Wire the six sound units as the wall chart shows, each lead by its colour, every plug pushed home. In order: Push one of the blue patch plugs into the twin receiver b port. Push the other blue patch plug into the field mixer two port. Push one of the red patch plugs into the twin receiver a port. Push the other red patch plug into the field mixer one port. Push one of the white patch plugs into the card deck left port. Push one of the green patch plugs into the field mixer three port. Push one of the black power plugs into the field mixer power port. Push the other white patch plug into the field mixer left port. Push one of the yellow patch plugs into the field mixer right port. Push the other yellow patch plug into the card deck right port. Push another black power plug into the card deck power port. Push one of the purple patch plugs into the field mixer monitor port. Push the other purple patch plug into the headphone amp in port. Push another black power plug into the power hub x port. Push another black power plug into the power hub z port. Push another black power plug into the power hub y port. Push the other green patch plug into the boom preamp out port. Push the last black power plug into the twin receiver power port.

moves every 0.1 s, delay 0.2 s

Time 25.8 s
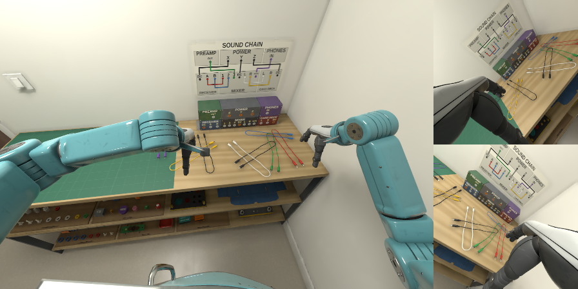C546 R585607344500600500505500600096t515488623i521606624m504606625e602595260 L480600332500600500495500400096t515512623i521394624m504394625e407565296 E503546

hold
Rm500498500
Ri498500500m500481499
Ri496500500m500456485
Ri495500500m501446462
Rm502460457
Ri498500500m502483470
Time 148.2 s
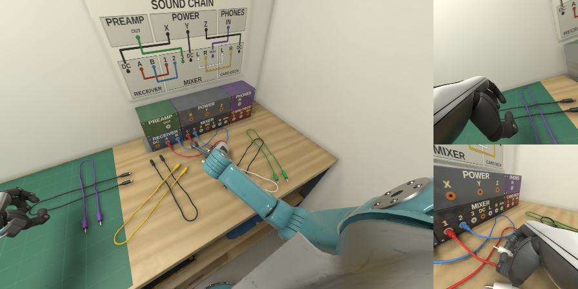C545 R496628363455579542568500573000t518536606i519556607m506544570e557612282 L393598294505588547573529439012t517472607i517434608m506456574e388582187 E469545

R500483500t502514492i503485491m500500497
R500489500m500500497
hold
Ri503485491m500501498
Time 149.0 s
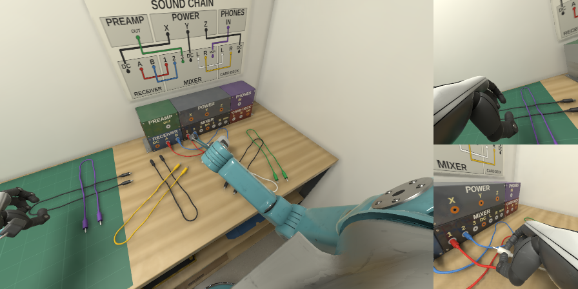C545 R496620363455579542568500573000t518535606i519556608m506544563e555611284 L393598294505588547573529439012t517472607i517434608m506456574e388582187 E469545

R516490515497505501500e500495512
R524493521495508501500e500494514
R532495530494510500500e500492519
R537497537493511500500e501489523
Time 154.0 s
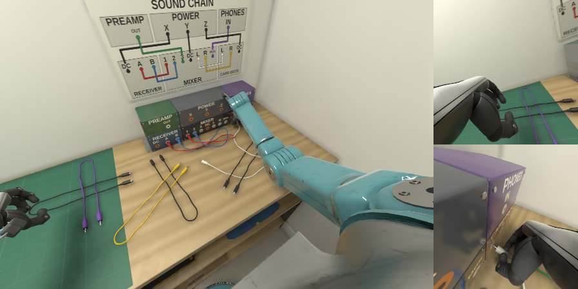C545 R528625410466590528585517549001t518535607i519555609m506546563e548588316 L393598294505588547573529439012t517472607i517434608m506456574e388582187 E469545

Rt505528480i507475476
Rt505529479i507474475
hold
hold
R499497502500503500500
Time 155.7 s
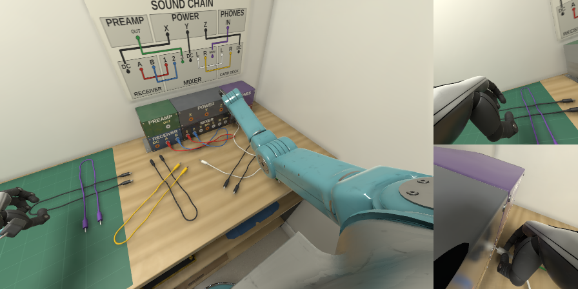C545 R526624412471591528591516539000t516536607i518555609m506546563e543583320 L393598294505588547573529439012t517472607i517434608m506456574e388582188 E469545

hold
R498498504
R500498502
R500499502
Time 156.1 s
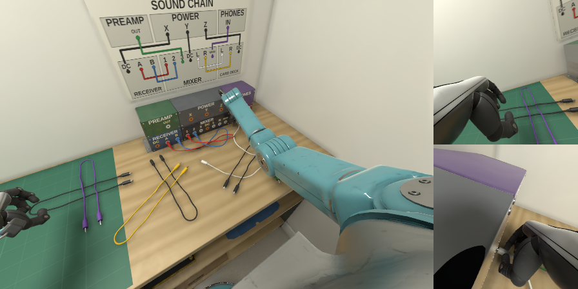C545 R526624413471591529591516539000t514536606i518556609m506546563e542582321 L393598294505588547573529439012t517472607i517434608m506456574e388582188 E469545

hold
hold
R500499501506501503500
R501499499511502505500e514519488
R501499499508501504500
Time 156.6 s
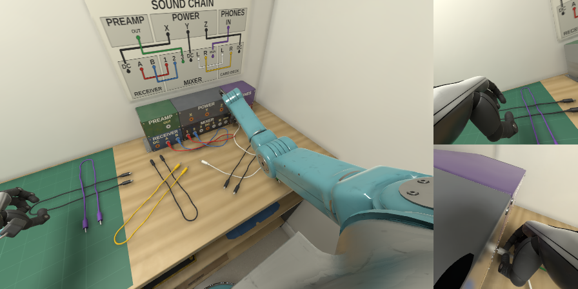C545 R527624413471591529590516540000t514536606i518556609m506546563e543583320 L393598294505588547573529439012t517472607i517434608m506456574e388582187 E469545

hold
R499498501
R497497502
R496497503
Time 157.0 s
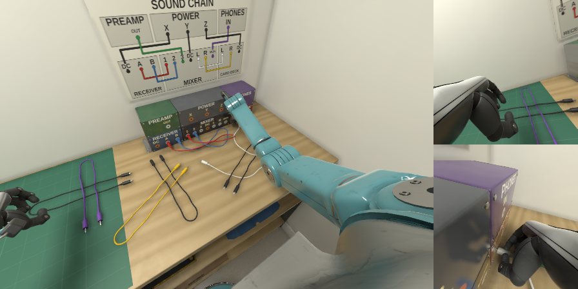C545 R527624413467586538590517540000t515536607i518556610m506546563e547588316 L393598294505588547573529439012t517472607i517434608m506456574e388582187 E469545

R496497504501501501500
R495497505
R494497505
R494497506
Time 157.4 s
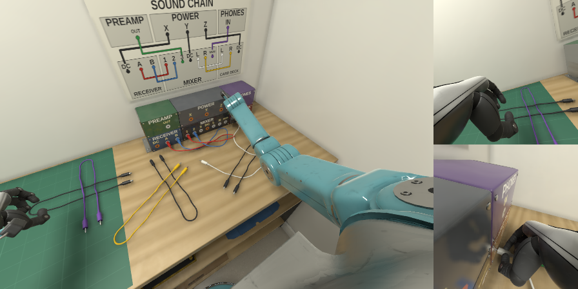C545 R526624413467587538590517539000t514536607i518556610m506546563e546588317 L393598294505588547573529439012t517472607i517434608m506456574e388582187 E469545

R493497507
R493497508
R492497509
hold
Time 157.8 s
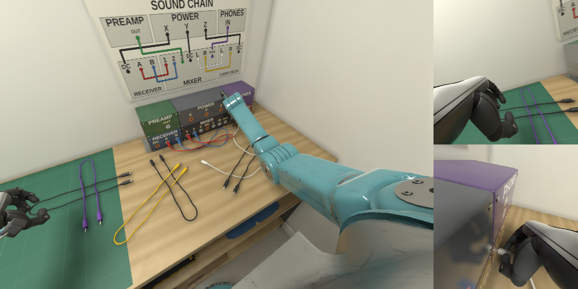C545 R526624414468587538591517538000t513537606i518556610m506546563e545587318 L393598294505588547573529439012t517472607i517434608m506456574e388582188 E469545

hold
R497498502
R499498500
R500498500
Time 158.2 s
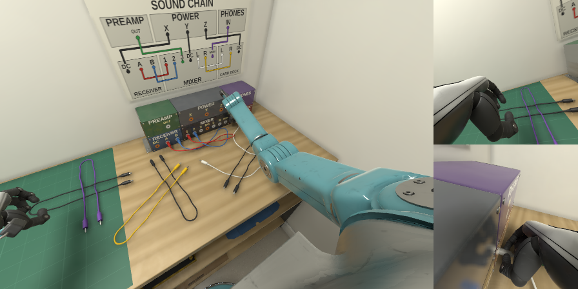C545 R525624414468587538591517538000t512537606i518556610m506546563e545586318 L393598294505588547573529439012t517472607i517434608m506456574e388582187 E469545

R499498500
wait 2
R499499500t505515491i504483489
R499500500t499500500i500499500
R499497500t500499500i500501500
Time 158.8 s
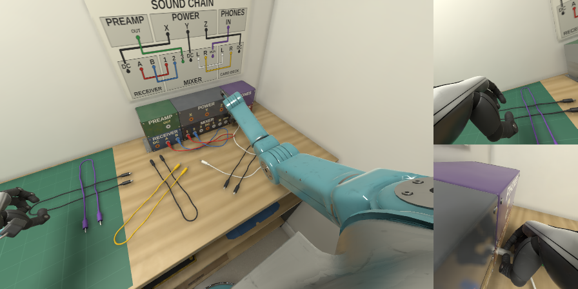C545 R526624414467586539590517539000t513537606i518556610m506546563e545587317 L393598294505588547573529439012t517472607i517434608m506456574e388582187 E469545

R499494500500500499500
R500488500
R500481499500500500500t500498500i500501499
R500476499t501493501i499507499m500499503
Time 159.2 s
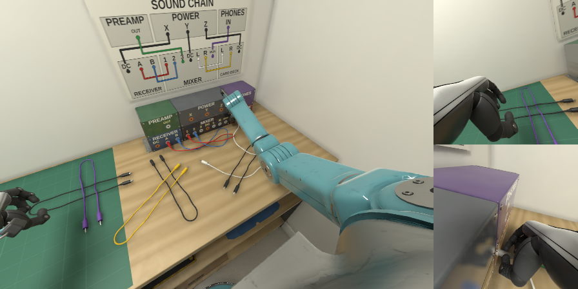C545 R526622414467586539591516539001t513536606i518558610m506546563e545586318 L393598294505588547573529439012t517472607i517434608m506456574e388582187 E469545

R500476500t502491501i499509499m500499506
R500484500t503495500i499506499m500500506
Rt503498500m500500506
Rt502500499i500500499m500499505
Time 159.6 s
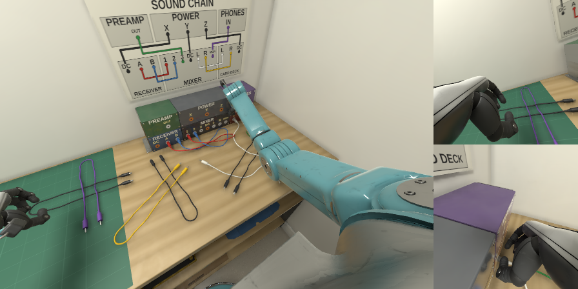C545 R526613414467586539590516539010t514530607i517564609m506544566e545585319 L393598294505588547573529439012t517472607i517434608m506456574e388582187 E469545

Rm500499504
Rt501500500m500500502
Rm500500502e509497503
Re516494506
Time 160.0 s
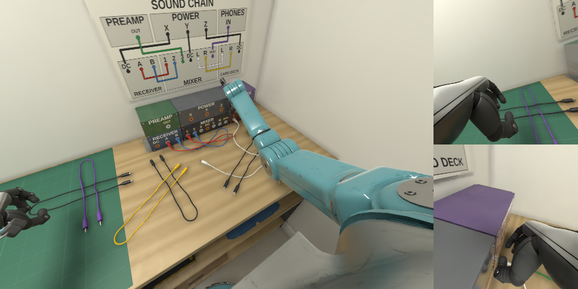C545 R526611414467586539591517539012t517528606i517566608m506544573e545584319 L393598294505588547573529439012t517472607i517434608m506456574e388582187 E469545

Re517492507
R500500500e516491507
Re516490507
Re513492506
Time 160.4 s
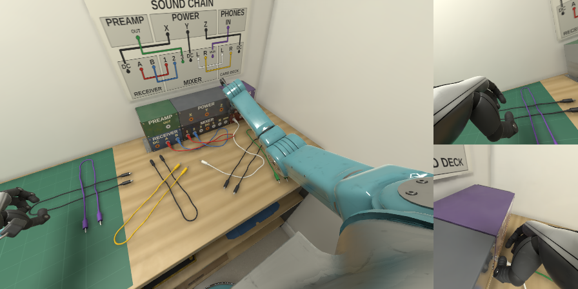C545 R526612414468586539591516539012t517528607i517566608m506543574e550582321 L393599294505588547573529439012t517472607i517434608m506456574e388582187 E469545

hold
hold
hold
hold
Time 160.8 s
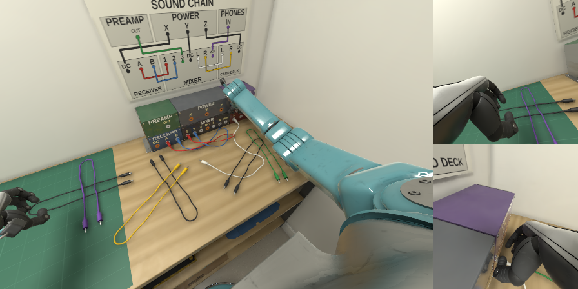C545 R526611414468586539591516539012t517528607i517566608m506543574e555579323 L393598294505588547573529439012t517472607i517434608m506456574e388582187 E469545

R503499493500499500500
R507499487500497500500
R510498484501491500500
R510499483501485500500
R511499480501479500500
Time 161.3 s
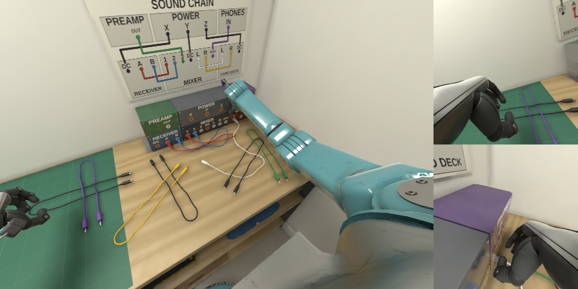C545 R527611411467586539590516541012t517528607i517566608m506543574e559581322 L393598294505588547573529439012t517472607i517434608m506456574e388582187 E469545

R512499477502474500500e550503482
R512499475502472500500e553497481
R511499475502472500500
R511499477502471500500
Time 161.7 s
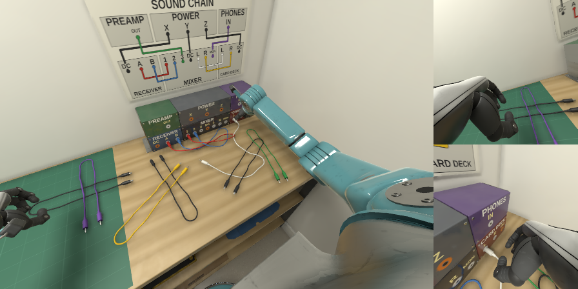C545 R531611402457585529574515566012t517528607i517566608m506543574e577585315 L393598294505588547573529439012t517472607i517434608m506456574e388582187 E469545

R511499478502471501500
R511500478502472502500
R511501478501472502500
R510500478501471501500
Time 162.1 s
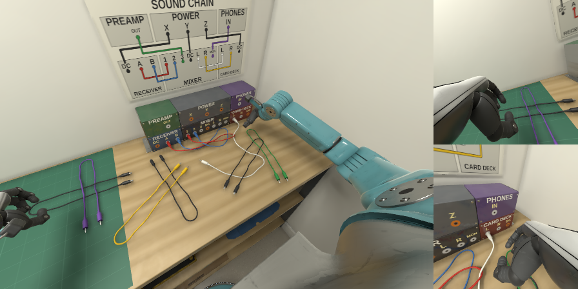C545 R536610391449585512540512591012t517528607i517566608m506543574e596581307 L393598294505588547573529439012t517472607i517434608m506456574e388582187 E469545

R510500478501472502500
R511501479502472502500
R511501480502472502500
R510501480501472503500
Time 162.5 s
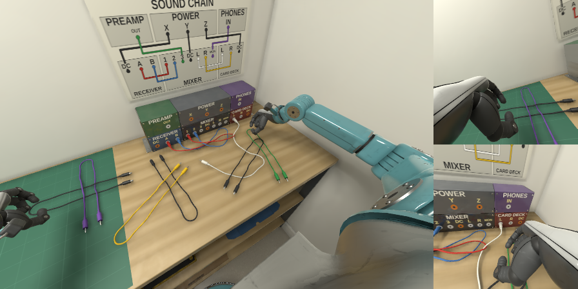C545 R539610380446584491500510599012t517528607i517566608m506543574e609571301 L393598294505588547573529439012t517472607i517434608m506456574e388582187 E469545

R509501479500472503500
R509502479500472502500
R509501479501471502500
R508502479500471502500
